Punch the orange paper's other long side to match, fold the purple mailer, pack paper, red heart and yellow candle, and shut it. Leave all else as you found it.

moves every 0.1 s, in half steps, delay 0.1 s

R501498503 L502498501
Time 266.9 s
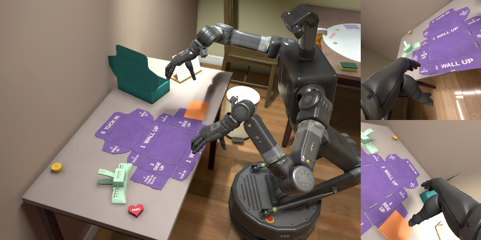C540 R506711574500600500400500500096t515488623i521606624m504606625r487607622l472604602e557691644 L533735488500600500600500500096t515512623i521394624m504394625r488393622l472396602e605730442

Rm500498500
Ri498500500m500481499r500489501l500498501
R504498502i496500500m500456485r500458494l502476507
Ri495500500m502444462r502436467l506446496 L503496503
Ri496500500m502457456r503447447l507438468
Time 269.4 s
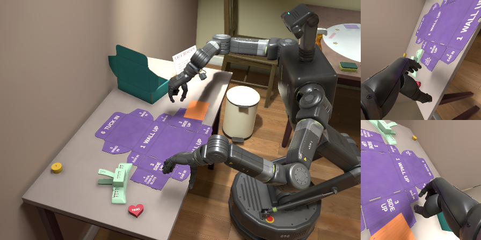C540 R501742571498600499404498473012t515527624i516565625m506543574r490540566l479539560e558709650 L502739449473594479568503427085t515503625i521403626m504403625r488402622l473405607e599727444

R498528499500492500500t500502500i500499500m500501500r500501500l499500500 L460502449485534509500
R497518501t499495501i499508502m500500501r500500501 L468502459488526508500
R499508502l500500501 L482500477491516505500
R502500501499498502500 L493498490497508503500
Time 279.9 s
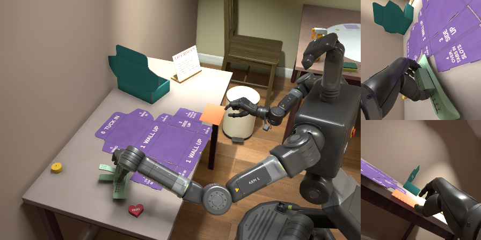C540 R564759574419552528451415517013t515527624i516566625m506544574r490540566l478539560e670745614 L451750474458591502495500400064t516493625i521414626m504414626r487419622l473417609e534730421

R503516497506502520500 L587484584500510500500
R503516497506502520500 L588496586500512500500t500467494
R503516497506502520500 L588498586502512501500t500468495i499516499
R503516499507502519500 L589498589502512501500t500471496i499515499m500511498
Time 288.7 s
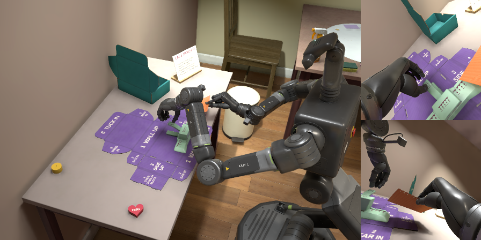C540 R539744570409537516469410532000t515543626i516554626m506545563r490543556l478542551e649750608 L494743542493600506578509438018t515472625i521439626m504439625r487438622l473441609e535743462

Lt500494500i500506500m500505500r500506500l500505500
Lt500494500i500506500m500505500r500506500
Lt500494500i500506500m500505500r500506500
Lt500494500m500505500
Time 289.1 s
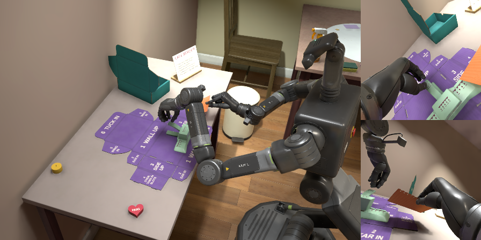C540 R539744570409537516469410532000t515543626i516554626m506545563r490543556l478542551e649750608 L494743542493600506578509438005t515465625i521446626m504445626r487446622l472447609e535743462

R506504492505502502500 Lt500494500
R509510480512506508500 Lt500494500
R515518467523510513500 Lt500495498i500503499m500502499
R518522460530512516500e485530471 Lt500493497i500504498m500502499
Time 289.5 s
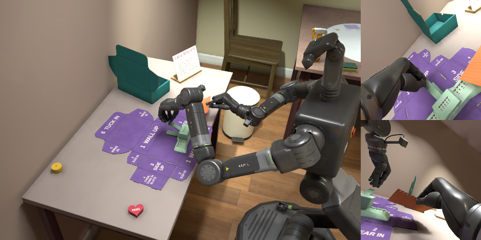C540 R540746568408534520472408528000t515543626i516554626m506545563r490543556l478542551e648753605 L494743542493600506578509438000t515460625i521449626m504449626r487449622l473447609e535743462

R521526454534514518500 Lt500497499i500503499m500501500
R521526453534514518500 Lt501496499m500501500
R519530458528512515500
R518534466522508510500
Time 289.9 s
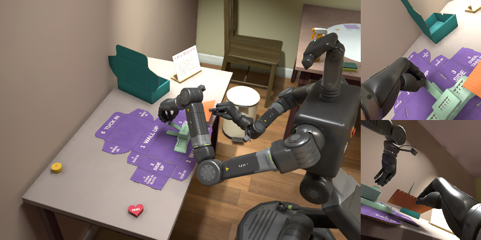C540 R543750560408518534485402510000t515542626i516554626m506545563r490543556l478542551e646760599 L494744542493600506578509438000t515459624i521449626m504450625r487449622l473447609e535743462

R513538475512506503500 Lt500497499
R510538483503504497500
R503532479
R496518474e486508483
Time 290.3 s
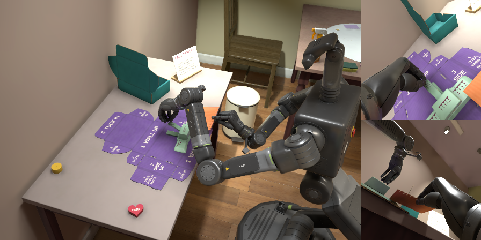C540 R546757556409513538487401503000t515542626i516554626m506545563r490543556l478542551e646764594 L494743542493600506578509438000t515459624i521449626m504450625r487449622l473447609e535743462

R493504468
R491498467
R488500459498500499500
R484498449496500500500
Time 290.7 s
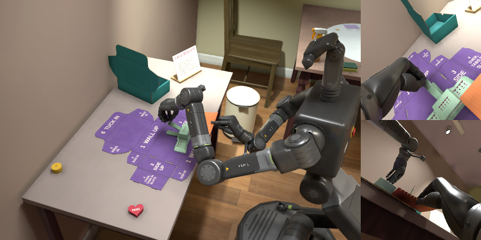C540 R544759550409514538486401503000t515542626i516554626m506545563r490543556l478542551e642765590 L494744542493600506578509438000t515459624i521449626m504450625r487449622l473447609e535743462

R480498438493500501500
R476496432490500502500
R474496431488500503500e457516439
R476496432488500503500
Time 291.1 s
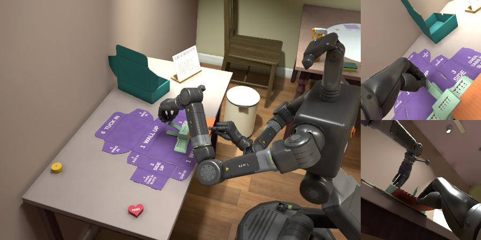C540 R540759538409515538487401508000t515542626i516554626m506545563r490543556l478542551e635769579 L494744542493600506578509438000t515459624i521449626m504450625r487449622l473447609e535743462

R476498441490500502500
R476498452491500500500
R477498474494500499500
R477498492496498498500
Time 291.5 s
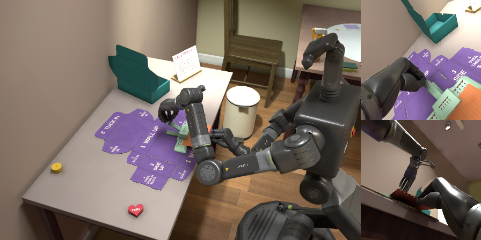C540 R535759527408517537488402515000t515542626i516554626m506545563r490543556l478542551e629771568 L494744542493600506578509438000t515459624i521449626m504450625r487449622l473447609e535743462

R487498505499498497500
hold
hold
R502498501
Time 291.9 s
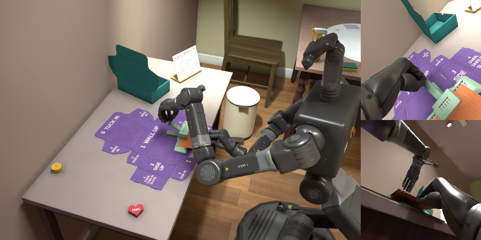C540 R532759527408518536487402516000t515542626i516554626m506545563r490543556l478542551e629770569 L494744542493600506578509438000t515459624i521449626m504450625r487449622l473447609e535743462

hold
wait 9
R497498501500504500500
R494498504500506500500
R495498502500506500500
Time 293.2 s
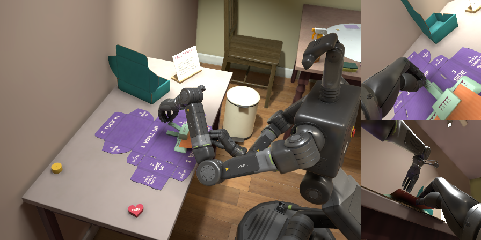C540 R531759527409518537487402516000t515542626i516554626m506545563r490543556l478542551e628770568 L494744542493600506578509438000t515459624i521449626m504450625r487449622l473447609e535743462

hold
R502496501
hold
hold
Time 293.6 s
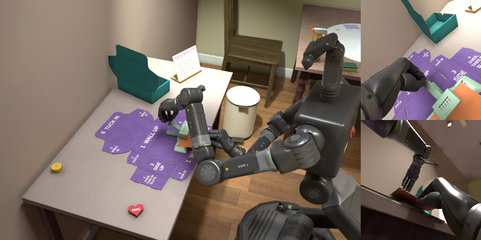C540 R531759528410518539487402516000t515542626i516554626m506545563r490543556l478542551e628770567 L494744542493600506578509438000t515459624i521449626m504450625r487449622l473447609e535743462

hold
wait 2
R503498503
hold
hold
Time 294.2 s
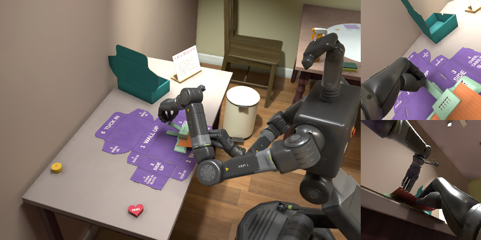C540 R531759528410518539487402516000t515542626i516554626m506545563r490543556l478542551e628770567 L494744542493600506578509438000t515459624i521449626m504450625r487449622l473447609e535743462

hold
hold
R503498499
hold
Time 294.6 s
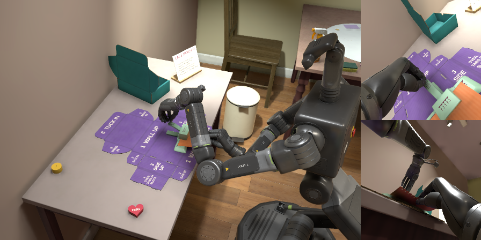C540 R531759528410518539487402516000t515542626i516554626m506545563r490543556l478542551e628770567 L494744542493600506578509438000t515459624i521449626m504450625r487449622l473447609e535743462

hold
R502498501 L502508501
L502520501
R499498502 L502530501
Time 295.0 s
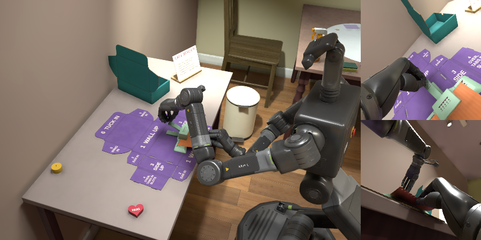C540 R531759528410518539487402516000t515542626i516554626m506545563r490543556l478542551e628770567 L494745542493600506578509438000t515459624i521449626m504450625r487449622l473447609e535744462

L500528500
R497496501 L500528500t501495498i499504498m500501499
R497498501 L502534501t501493498i499505498m500502499
L502540501t501493498i499506498
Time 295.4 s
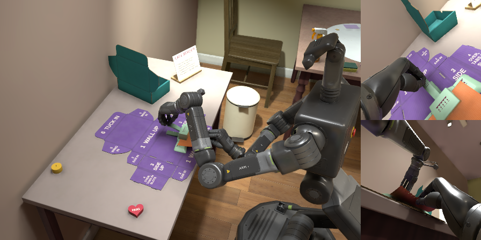C540 R530759528410518539487402516000t515542626i516554626m506545563r490543556l478542551e627770567 L494748542492599507578510438000t514457623i521448626m504450625r487449622l473447609e537746461

R499500502 L499548502m500502499
L497554501t502494498
R498500504 L497558501
R501498503 L502532501t502497499
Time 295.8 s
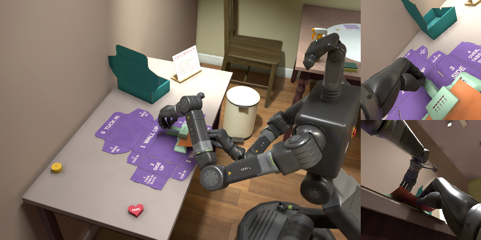C540 R530759528410518539487402516000t515542626i516554626m506545563r490543556l478542551e627770567 L493753542492599507578511438000t514454622i521447626m504449626r487449622l473447609e538748460

R504498500 L504524500t502497499
R504498500 L504506500
R504498500 L504486500
R504498500 L506466501
